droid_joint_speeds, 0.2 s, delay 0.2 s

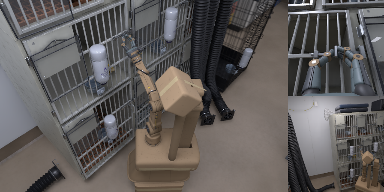R joints 68 -11 80 143 37 -59, 228 -269 1297, 46 -49 74, -72 -69 -1, 3, tips 0 -9 122, 10 9 122, -10 8 123. Torso joints 155. Camera 146 831 1973, -2 -69 -73, -100 2 0

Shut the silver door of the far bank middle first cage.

[0.07, -0.06, 0.11, -0.05, 0.09, 0.03, 0.94, 0.000, -0.003, 0.001, 0.000, -0.005, -0.003, 0.000, -0.005, -0.003, 0.000]
